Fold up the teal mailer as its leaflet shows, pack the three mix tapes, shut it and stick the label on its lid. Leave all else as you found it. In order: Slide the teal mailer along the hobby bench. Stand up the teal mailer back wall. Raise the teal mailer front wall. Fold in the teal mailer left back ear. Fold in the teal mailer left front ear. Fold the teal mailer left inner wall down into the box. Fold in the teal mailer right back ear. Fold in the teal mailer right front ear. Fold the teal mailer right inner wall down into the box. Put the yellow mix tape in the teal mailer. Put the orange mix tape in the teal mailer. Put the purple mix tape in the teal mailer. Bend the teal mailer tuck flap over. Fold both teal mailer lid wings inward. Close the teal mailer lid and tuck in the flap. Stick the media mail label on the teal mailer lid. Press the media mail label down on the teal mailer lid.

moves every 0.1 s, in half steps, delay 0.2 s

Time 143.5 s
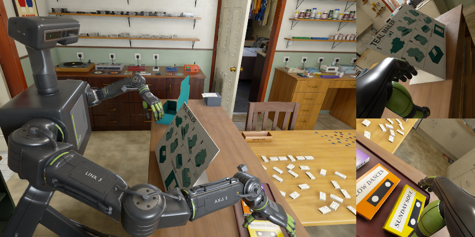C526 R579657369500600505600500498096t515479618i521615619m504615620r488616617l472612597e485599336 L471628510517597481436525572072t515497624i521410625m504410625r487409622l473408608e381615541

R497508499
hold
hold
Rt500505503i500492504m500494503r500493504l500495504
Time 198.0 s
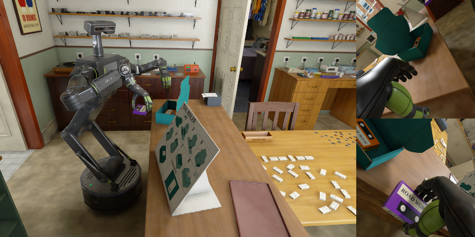C526 R454624537494598479600505496065t515508624i521588626m504587626r488585622l472585609e385599492 L477638675507597476473525593072t515497624i521410625m504410625r487409622l473408608e409625742

R516502606500504493500e600494555
R523502602501506495500e595470558
R546506586502508496500e587460565
R568514572502512499500e580476569
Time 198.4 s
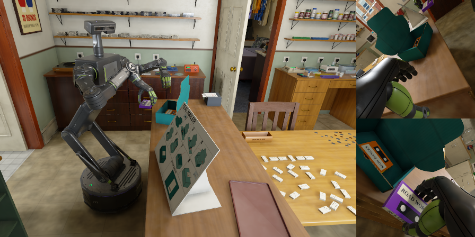C526 R459625560498598479600501492065t515508624i521588626m504587626r488585622l472585609e407597503 L478638675507597476473525593072t515497624i521410625m504410625r487409622l473408608e409625742

R580514562501514497500
R584516560500514500500
R586514559500512500500
R582520556501512497500
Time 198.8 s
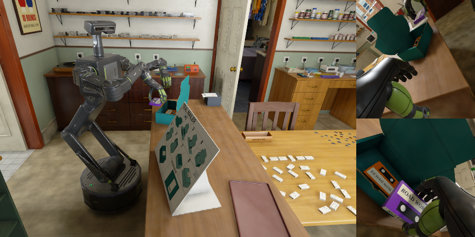C526 R476629574496598479598501482065t515508624i521588626m504587626r488585622l472585609e424594519 L478638675507597476473525593072t515497624i521410625m504410625r487409622l473408608e409625742

R576536550501514497500
R562552538502514499500
R534568519e513532539
R508574502e500532507
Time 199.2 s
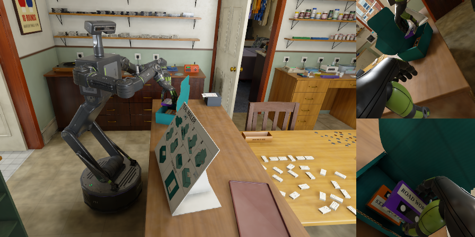C526 R493637586493598480596501472065t515508624i521588626m504587626r488585622l472585609e434597535 L477638675507597476473525593072t515497624i521410625m504410625r487409622l473408608e409625742

R497558495
R495538496499500498500t499509500i500497500m501495499r500498500
R497514499t500502500i500499500m500499500r500499500
Rt500498500i500502500m500502500r500502500l500502500
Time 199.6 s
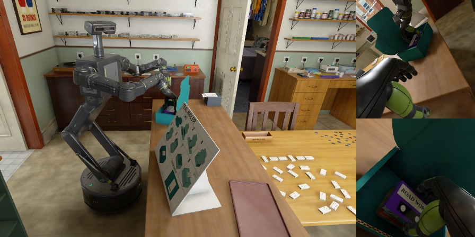C526 R494649586494598480596500472065t515508624i521588626m504587626r488585622l472585609e433602536 L477638675507597476473525593072t515497624i521410625m504410625r487409622l473408608e409626742

Rt500497500i500504500m500504500r500504500
Rt500494500i500506500m500505500r500508500l500507499
Ri500504500l500508498
Ri500500499
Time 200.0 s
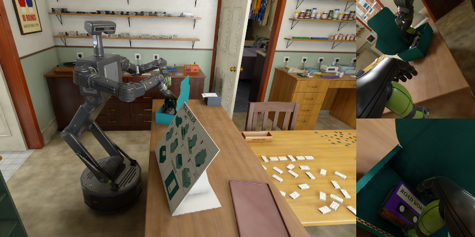C526 R494650586494598480596500471072t516504625i521592626m504591626r488589622l472589609e433604537 L477638675507597476473525593072t515497624i521410625m504410625r487409622l473408608e409625742

Rt499499500i500499500
hold
hold
R496486498 L504490491500498500500t500499500i500501500m500501500r500501500l500501500
R495446499 L522468466497490499500t500494500i500503500m500502500
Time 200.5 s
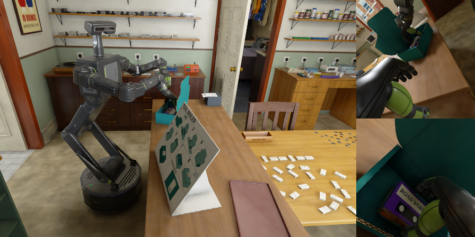C526 R494650586494598480596500472077t515501624i521593626m504593626r488593622l472595607e433604537 L477638675507597476473525593072t515497624i521410625m504410625r487409622l473408608e409625742

R492418498502498499500t500501500i500501500r500499500l500498501 L539448444496482498500t500499500i499500500m500500501r500503500l500502501
R487426489503492498500t500506501i500499500m500499500 L545442439495480496500t500495500i500503500m500502500
R481450479503484498500t500504500i500497500m500496500r500496500l500496501 L544444441495480496500t500501500i501500500m501500500r500503500l500503501
R477470469505478497500t500503500 L543444442495480496500t500495500i500503500m500502500e560492476
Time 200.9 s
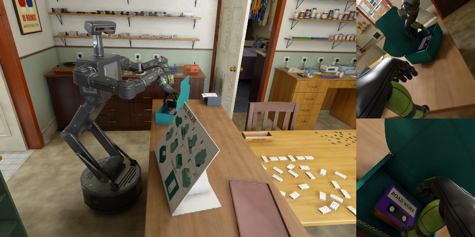C526 R493637586495598481597499474076t515502625i521593626m504593626r488593622l472593608e433598534 L485629666511596475464528589068t515494625i521411625m504411625r487412622l473410609e418616743

R476484463509474495500i500497500m500496500r500496500l500498501 L542444441495480496500t500498500i500503500m500504500r500503500l500502500e570524457
R474492460509470495500t500503500i500497500m500496500r500496500l500498501 L544444437495480496500t500497500i500502500m500501500l500502500e577526445
R470494457508468493500i500497500m500496500r500496500l500497501 L546440436495478496500t500492500i500505500m500503500r500504500l500503500
R470492457509466492500t500503500i500497500m500495500r500496500l500495500 L548436435495478496500t500499500i500501500m500501500
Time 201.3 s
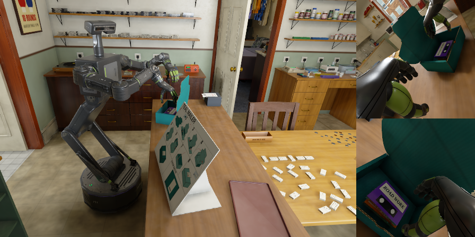C526 R488633579502599485600497493068t515506625i521589626m504587626r488588622l473590609e425598521 L495618653516595473452531582061t515491625i521415625m504414625r487415622l473413609e433617735

R470494457510466494500t500503500i500497500r500496500 L548438435495478496500t500494500i500504500m500503500r500504500l500503500
R471498459509466495500t500503500i500497500 L544438432494478494500t499500500i500501500m500501500
R471502463509466495500t500503500i500496500m500498500l500499500 L538440431494478494500t500495500i500503500m500501500r500503500l500503500
R472506465509466495500t500503500 L523444424493476492500t500499500i500503500m500505500
